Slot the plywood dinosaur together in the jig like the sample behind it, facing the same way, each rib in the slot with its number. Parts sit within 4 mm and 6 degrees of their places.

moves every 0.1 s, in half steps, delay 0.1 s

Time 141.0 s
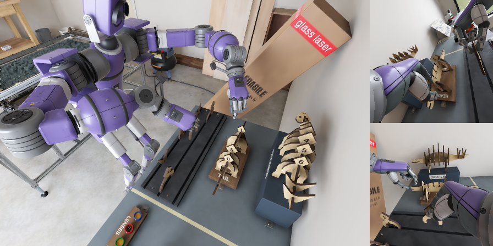C545 R504615378540577550574506433000t515538624i516555625m506543571r490540563e403578326 L540624391498598479484520597015t515474624i515432625m506457574r490460566e518588494

R535416493497538500500 L489500535495468525500
R534450494498538499500e549458523 L489500535495470525500
R534480494498538499500m500500499r500501499 L489500535495470525500
R535498493497540500500 L489502535498470524500
R536498494497540500500 L489500535496468523500
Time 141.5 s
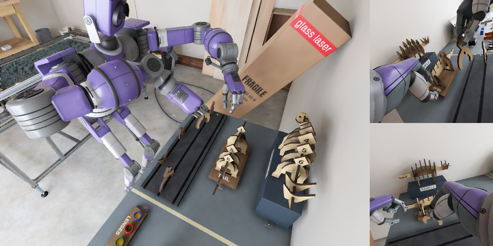C545 R512606376553577535550505413000t515538625i516556626m506544569r490541561e417568332 L537624399486595473458518589015t515474624i515432625m506457574r490460566e515588506

R536500494498540499500 L489500535495468525500e488494539
R536500494498538499500 L487500536495470525500e485492542
R535500493497538500500 L489500535495470525500
R535500496497538500500 L489500535496468523500
R535502496498540499500 L487504536496468526500
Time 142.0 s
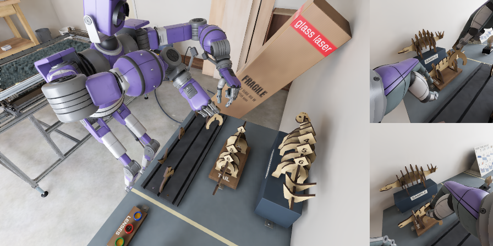C545 R523606373562578511514503401000t515538625i516556626m506544569r490541561e432565342 L533624409474589463429509570015t515474624i515432625m506457574r490460566e512588516

R538500496498540499500 L487502536496468526500
R536500494497538500500 L489502535495470525500
R536502494497538500500 L487500536496470523500
R538502496498540499500 L487502536495468525500
R538500496498540499500 L487504534496470523500
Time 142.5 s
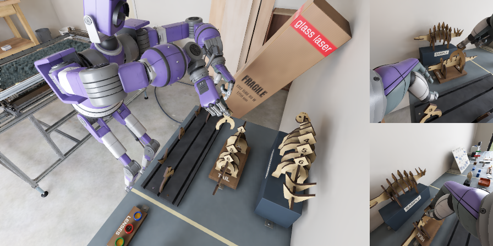C545 R531606371563578491483502401000t515538625i516556626m506544569r490541561e447566355 L530624417468582452414496550015t515474624i515432625m506457574r490460566e506588526

R538500496498540499500 L487514531497474521500
R538500496498538499500 L489522525499478517500
R539510494498538499500 L493526515498486512500
R536522494497536500500e547542577 L495524506
R527542496497530500500e539552565 L499514502
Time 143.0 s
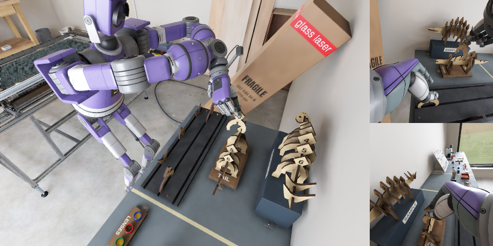C545 R541608369556577470451501413000t515538625i516556626m506544569r490541561e460571374 L528629422467577445408485536015t515474624i515432625m506457574r490460566e503590531

R517556496498520499500
R508548497498510499500
R503532497
R500514500
hold
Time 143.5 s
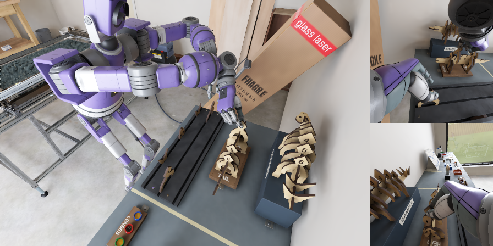C545 R543618368553577464443500418000t515538625i516556626m506544569r490541561e464579380 L528629422467577445408486536015t515474624i515432625m506457574r490460566e503590531

R500500500
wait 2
R500508500501502498500
R500518500501504498500
R500524500e504526501
R500524500500502500500e503528500
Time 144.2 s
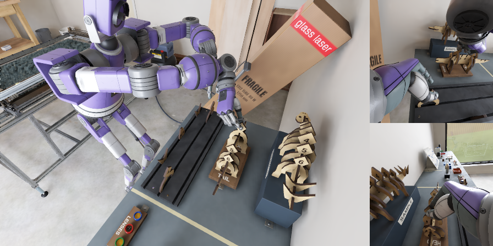C545 R543621368553577463442501419000t515538625i516556626m506544569r490541561e464581380 L528629422467577445408486536015t515474624i515432625m506457574r490460566e503590531

R498522499
R500520500
R500518500
R500514500
hold
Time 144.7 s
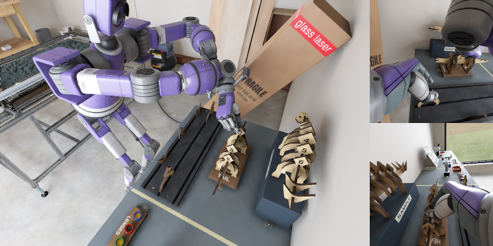C545 R543626368552577463441501419000t515538625i516556626m506544569r490541561e464585380 L528629422467577445408486536015t515474624i515432625m506457574r490460566e503590531

hold
hold
hold
hold
R500500500498500499500t501503499i501498499 L496524502t500496500i500504500
R500500500497500495500t501500500i500499500 L495544503
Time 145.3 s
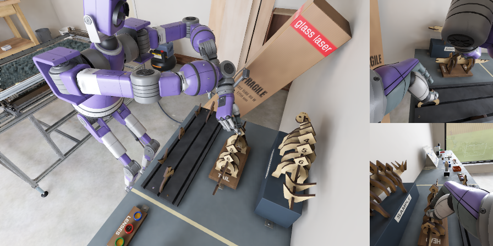C545 R543626368553576463441501419000t515538625i516556626m506544569r490541561e464585380 L527632422467577445408485536012t515472624i515434625m506457574r490460566e503590531

R500502500t500499500i500501500 L495544503t500496500i500504500
Rt500498500i500502500 L497526500t500496500i500505500
R500500500t500498500i500502500 L497512500
R500496500t500497500i500503500 Lt500497500i500505500
R500482500t500492500i499508500m500500502r500500502 Lt500497500i501505500
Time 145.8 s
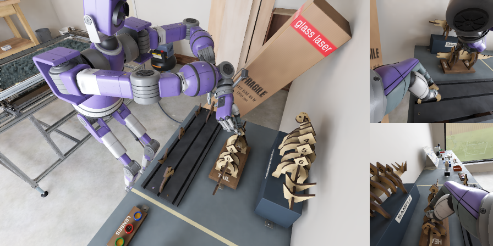C545 R543626368554575462441501419000t515536625i516558626m506544569r490541561e464585379 L527637422467577445408486536005t515468624i515440625m506457574r490460566e503592531

R496468499500498500500t500490500i499510500r500499504 Lt500496500i501505500
R481460494499488502500i499508500m500500502r500499504 Lt500496500i501505500
R465462489499476502500t500496500m500500502 L500500500498500499500t500496500i500505500
R446472480499466502500m500500502r500500502 L493498502495500490500t500496500i500505500
R433490477500462503500m500500502 L485494505492500485500t500498499i500503499
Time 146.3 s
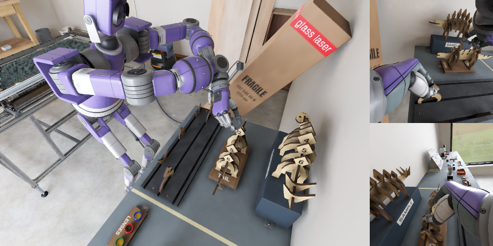C545 R535617366560575472457500410015t515526625i515568626m506544572r490540565e458578366 L526637423470577444407490536000t515464625i516445626m506457574r490460566e502593532

R427500475500460506500m500500502e424462398 L486484507495500488500t500497499i501505498m500500498r500500498e488500514
R430502477499460504500 L495470503t500494498i501505498m500500497r500500497e495486509
R430500477499460504500 L500440500i501506498m500500497
R430500477502460504500 L501412498500498500500m500500497r500500497
R430500477500460506500 L502400488500490500500
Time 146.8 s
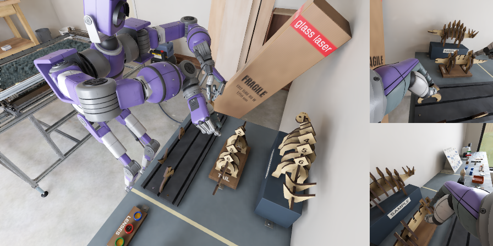C545 R517617361564577493491499400015t515526625i515568626m506543574r490540566e436572342 L525623423473577442407494535000t515463624i516446626m506457570r490460562e500589534

R430500477499460504500 L504396477500482500500
R430502477500458503500 L506394463500472500500
R430502477500458503500e381520446 L508398454501466498500e540452432
R429500476500458503500 L509404447500462497500t501494499m500500499r500499499
R431500476499460504500 L509418447500462497500
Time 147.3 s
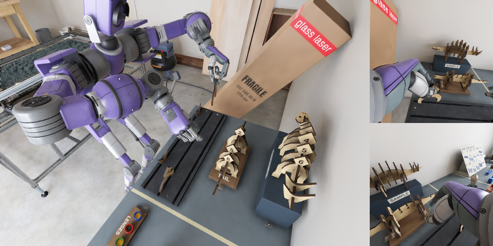C545 R501618356561578513524498403015t515526625i515568626m506543574r490540566e407575328 L527600414488577437401495512000t515463624i516446626m506457569r490459561e509579521

R431500476499460504500 L509450447501462498500
R433500477500460503500 L510478448501462498500
R433500477500460503500 L509496447500462497500
R433500477500458503500 L509500447498462499500e513468408
R432500478499458504500 L510502445498462499500e506468403
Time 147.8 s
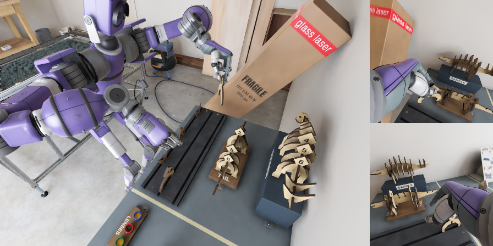C545 R483618351550580533556499417015t515526625i515568626m506543574r490540566e375581326 L530593400510577437402496479000t515463625i516446626m506457568r490459561e515571497

R433504477499458504500 L511500447501462498500e502476402
R434520478500458503500 L510500445501462498500e498482398
R442540479500462503500 L509500447501462498500
R455560485499470502500 L510500445500460497500
R471572491499480502500 L510502445500460497500
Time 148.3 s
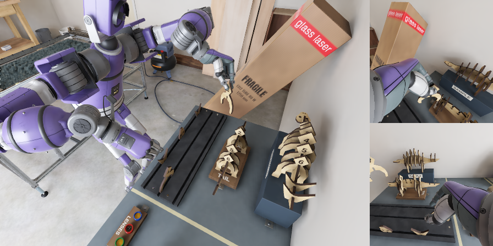C545 R467625347535581547580500440015t515526625i515568626m506543574r490540566e355589332 L533593387531577445415497448000t515463625i516446626m506457568r490459561e513566472

R485558495499490502500 L510500445500462497500
R496536499500496500500 L510500445500464497500
R500516500 L511500444500462497500
R500506500 L511504444500462497500
L510518445501464498500e443510404
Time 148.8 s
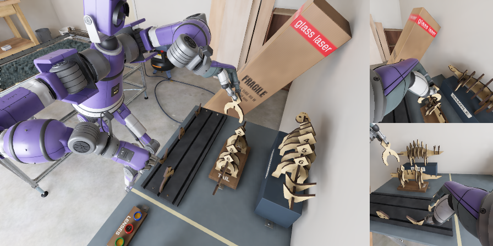C545 R465634346533581548583500444015t515526625i515568626m506543574r490540566e354590333 L537593373549577459437499422000t515463625i516446626m506457568r490459561e504566446

L511536447498464499500
L512554449498464499500
L511568454500466497500
L506574471500478497500
L503570487500490497500
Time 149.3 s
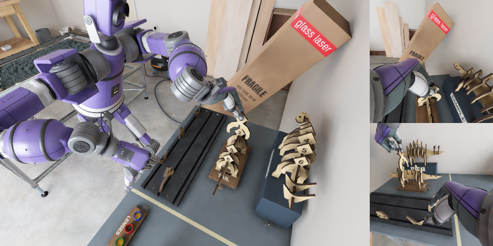C545 R465634346533581548583500444015t515526625i515568626m506543574r490540566e354590333 L539609362560576475462500407000t515463625i516446626m506457568r490459561e487576423

L504552498498496499500
L503532500
L500514500
hold
hold
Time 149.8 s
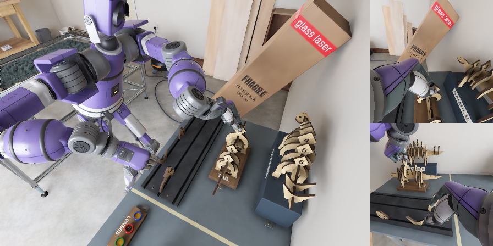C545 R465633346533581548583500444015t515526625i515568626m506543574r490540566e354590333 L539614362560576476463499407000t515463625i516446626m506457568r490459561e487581422

hold
hold
L500500500496502505500
L502502501494502508500
L500510503493502505500
L500520503
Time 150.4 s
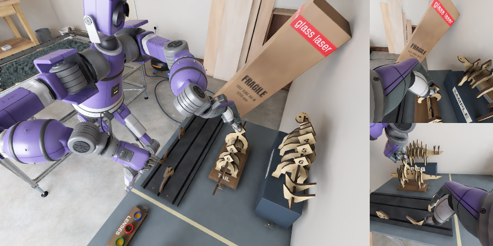C545 R465633346533581548583500444015t515526625i515568626m506543574r490540566e354590333 L540615362558577472462495408000t515463625i516446626m506457568r490459561e489581424

L500526500
L501524498
L500522500e500504497
L500522500
L500516500
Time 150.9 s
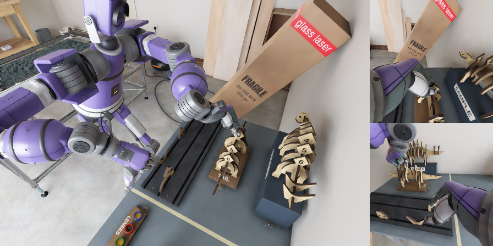C545 R465633346533581548583500444015t515526625i515568626m506543574r490540566e354590333 L540621362558577472462495408000t515463625i516446626m506457568r490459561e490583424

L500512500
L500506500
hold
hold
hold
hold
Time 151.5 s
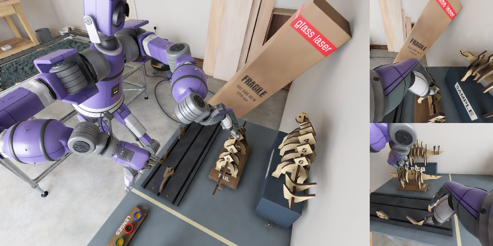C545 R465633346533581548583500444015t515526625i515568626m506543574r490540566e354590333 L540623362558577472462495408000t515463625i516446626m506457568r490459561e490584424

R505508507 L500500500498500499500t500497499i500503499
R508520515 L499502502498500496500t499500500i500501500
R515538531 Lt500501500i500499500
R521550544 L500500500t500502500i500498500
R517544538 Lt501502500i500498500
R512530526501502498500 L500496500t500503500i499497500
